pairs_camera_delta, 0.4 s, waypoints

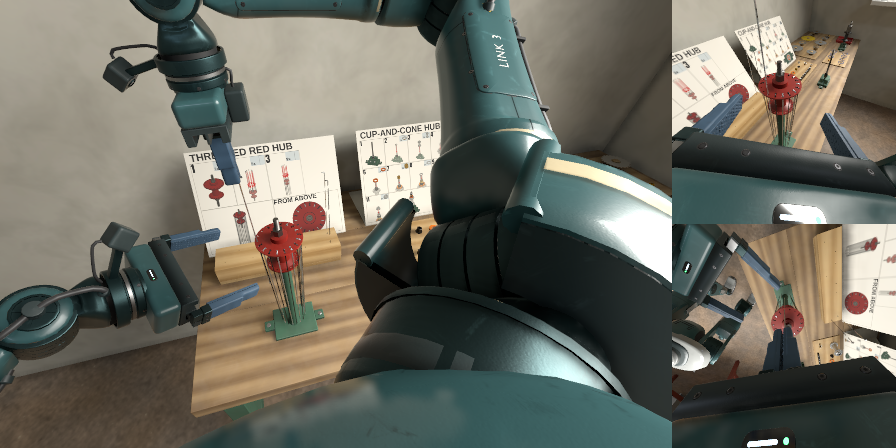R -147 -71 406, 4 72 69, -22 -67 71, 1. L -163 58 443, 67 -20 72, 63 66 -40, 110. Base. Head -55 43. Camera 658, 0 -73 -68

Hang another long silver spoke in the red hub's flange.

R: position x=+2 y=+67 z=+64 rotation rx=-0.2 ry=+0.3 rz=+0.3 grip=-1 | L: position x=+0 y=+0 z=+0 | base forward=+0 left=+0 turn_left=+0.0 | head pan=+0.1 tilt=+0.0
